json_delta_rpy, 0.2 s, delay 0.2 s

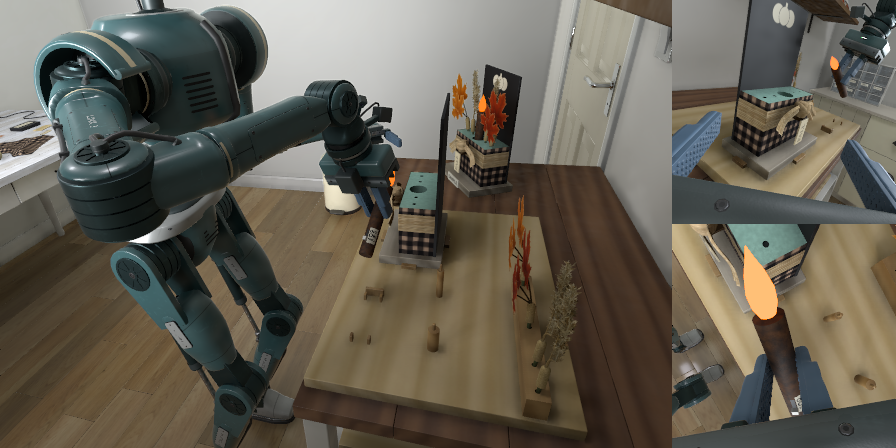R 466 -129 194, 25 28 -93, 94 -29 16, 22. L 389 243 164, 58 -82 1, -82 -58 -1, 110. Base. Camera 594 -761 545, -27 82 -50, 96 27 -7

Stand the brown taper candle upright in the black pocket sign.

{"right": {"position": {"x": 4.1, "y": 25.1, "z": 15.8}, "rotation": {"roll": 7.3, "pitch": -2.8, "yaw": -2.3}, "grip": 0.15}}
